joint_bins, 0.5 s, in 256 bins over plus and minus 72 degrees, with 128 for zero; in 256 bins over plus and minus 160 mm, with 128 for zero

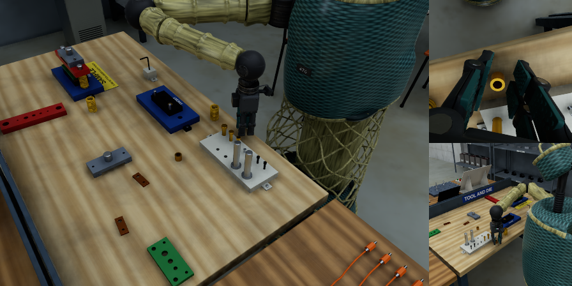R joints 92 36 87 137 -91 -87 -43, 453 -18 852, 0 0 -100, 57 82 0, 29. Torso joints 547. Base. Camera 1162 624 1632, -50 -56 -67, -75 66 1

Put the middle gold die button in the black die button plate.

129 128 129 128 130 128 128 0 128 128 128 128
